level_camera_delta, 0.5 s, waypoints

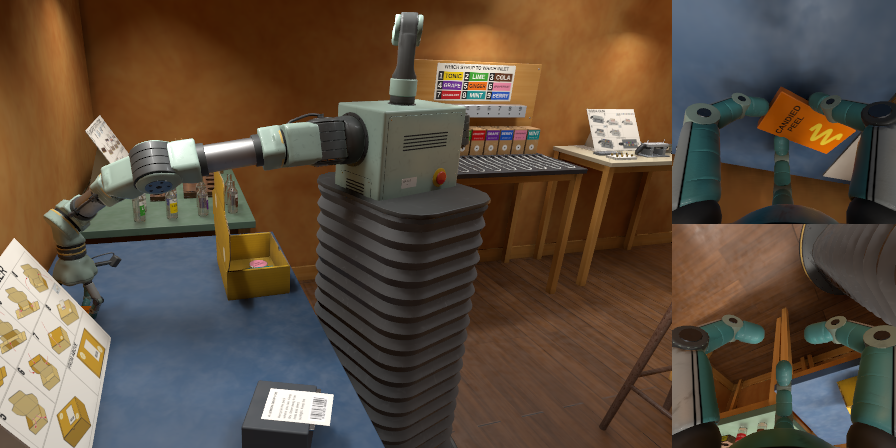R 134 497 1573, 0 100 0, -63 0 -77, 44, tips 0 -30 133, 26 15 132, -26 15 133. L -593 639 1028, 0 100 -1, 91 0 -41, 46, tips 0 36 142, 22 -13 140, -25 -18 142. Base. Camera 660, 2 35 94, 100 -5 0

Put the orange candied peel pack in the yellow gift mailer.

R501500500500500500501t500499500i500500500m500500500 L565408523500500501485t500487496i497501499m507515495 B500500500
